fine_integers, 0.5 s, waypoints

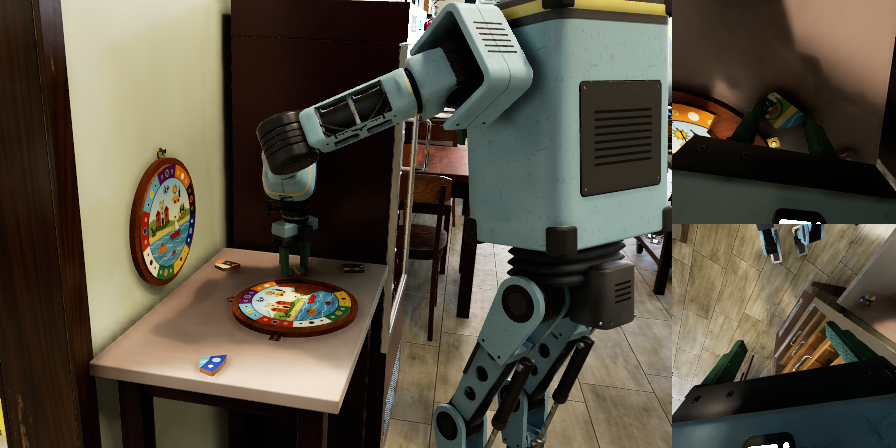R 286 -89 330, 0 0 -100, 0 100 0, 110. L 407 366 21, 0 0 -100, 28 -96 0, 55. Base. Camera -816 1038 569, 80 -52 -30, -53 -85 4
28601,-8874,32995,9,31412,3,11000,40689,36646,2109,31105,4390,-48,5506,0,0,0

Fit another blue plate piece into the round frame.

28592,-8880,33007,9,31408,3,11000,35761,38034,4512,31394,1021,-12,5281,0,0,1
